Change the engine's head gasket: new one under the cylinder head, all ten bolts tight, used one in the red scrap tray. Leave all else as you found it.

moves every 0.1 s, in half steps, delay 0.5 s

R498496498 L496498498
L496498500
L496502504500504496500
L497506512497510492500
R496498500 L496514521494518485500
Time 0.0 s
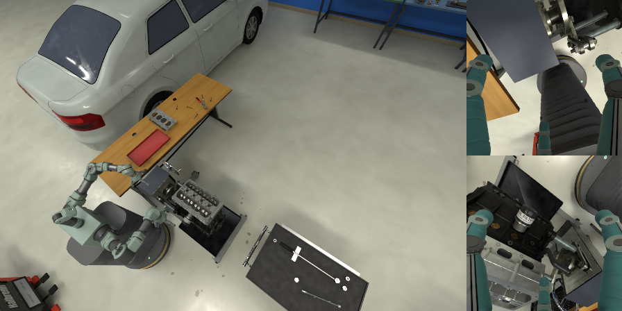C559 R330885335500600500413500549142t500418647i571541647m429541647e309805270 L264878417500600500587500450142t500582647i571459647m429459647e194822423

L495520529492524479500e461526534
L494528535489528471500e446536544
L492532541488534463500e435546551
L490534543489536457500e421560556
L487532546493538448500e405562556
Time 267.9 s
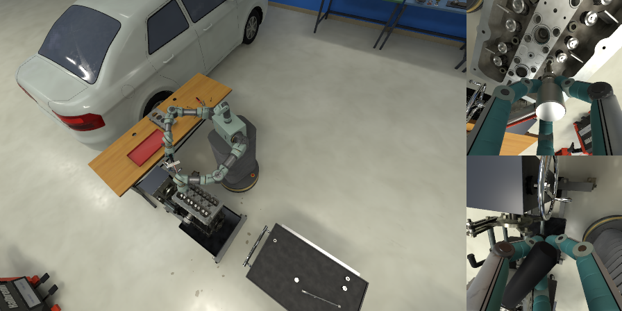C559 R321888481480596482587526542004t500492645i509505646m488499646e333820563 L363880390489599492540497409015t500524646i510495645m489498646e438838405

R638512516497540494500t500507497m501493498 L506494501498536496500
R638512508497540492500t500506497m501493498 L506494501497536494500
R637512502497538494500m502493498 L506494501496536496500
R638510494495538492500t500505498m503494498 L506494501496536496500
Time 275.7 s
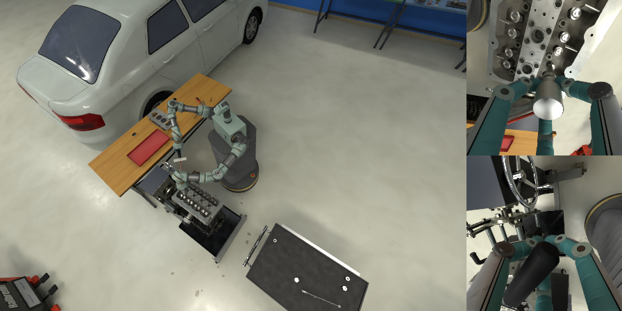C559 R343883489480596483595524521003t500491646i508505647m491505647e338806564 L365870391490599492521494402015t500524646i511496646m491497645e438833406

R631510488497536492500m501497499 L506496501495536494500
R609508487497530494500t500501499 L506494503498528496500
R581504489498522496500 L506494503498522498500
R554500494498516496500 L504492504498514498500
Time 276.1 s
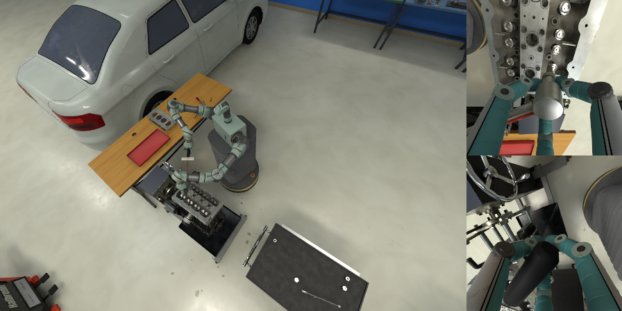C559 R363885492480597485598521501004t500490647i508505647m491505646e342799555 L365870391491599492502492400015t500524645i511496646m491497645e437834406

R538498498498512496500 L502492504498510498500
R522498500m502498499
L502492504500504500500
hold
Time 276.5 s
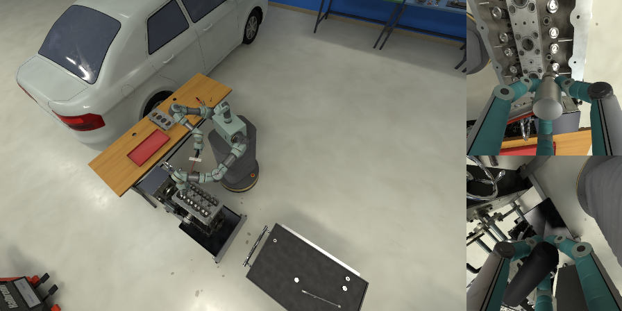C559 R385888489480597487597518481004t500490647i508505647m490505647e354790535 L365871391492599492480490402015t500524645i512496646m491497645e436835406

Rm503497498
hold
Rt500503498 B500501500
B498508500
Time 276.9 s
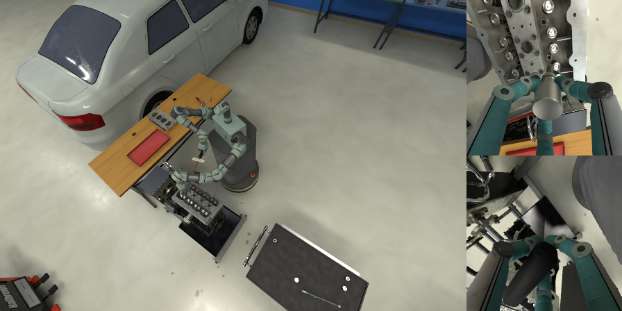C559 R393889488480597488595516473005t500489647i508505647m490505647e360788527 L366871391492599492473490404015t500524645i512496646m491497645e436835406

R502494504 B495520500
B490535500
Rt500502499 B487548500
B485557500
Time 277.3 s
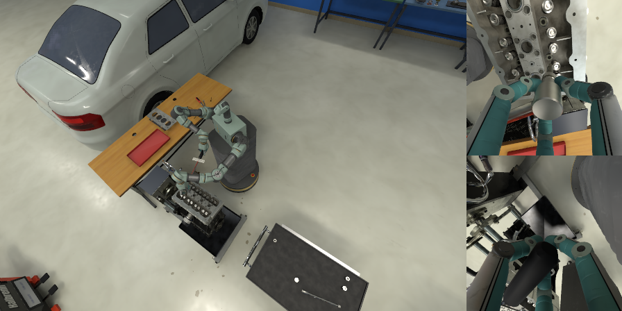C559 R393889488480597488595516473005t500489647i508505647m491505647e360788527 L366871391492599492473490404015t500524645i512496646m491497645e437835406

B484560500
Rt500502500 B484558500
B486552500
B489541500
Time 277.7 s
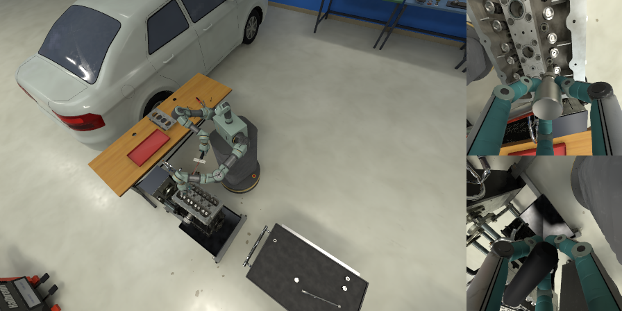C559 R397889485481597488595515473004t500490646i508505647m491505646e366788523 L370870388493599491472490404015t500524645i512496646m491497645e442835402

Rt500503499m502496499 B492528500
hold
hold
hold
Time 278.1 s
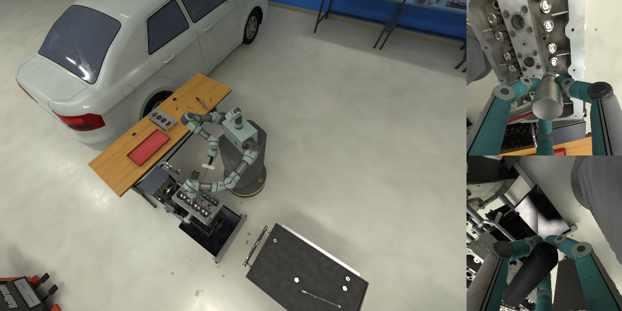C559 R419888469480597488595516473004t500490646i508505647m491505646e385788508 L391871372492599492473490404015t500524645i512496646m491497645e461835387

hold
hold
hold
hold
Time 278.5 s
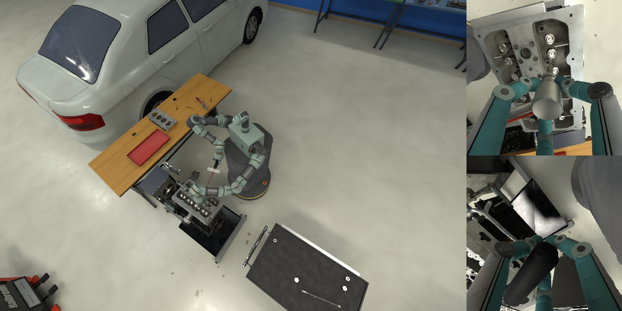C559 R429888461480597488595516473004t500490647i508505647m491506647e394788501 L401871364492599492473490404015t500524645i512496646m491497645e471835380

hold
Rt500503498m502495498
hold
hold
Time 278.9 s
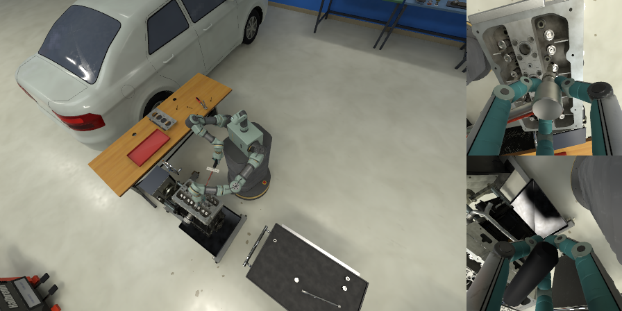C559 R427889462481597488595516473004t500490647i508505647m491506647e394788501 L400870366492599492473490404015t500524645i512496646m491497645e471835380

hold
R497506508500498498500 L501502508500500498500
R491512513500498496500 L497512512500498496500
R486520518499498494500 L493520515499496494500
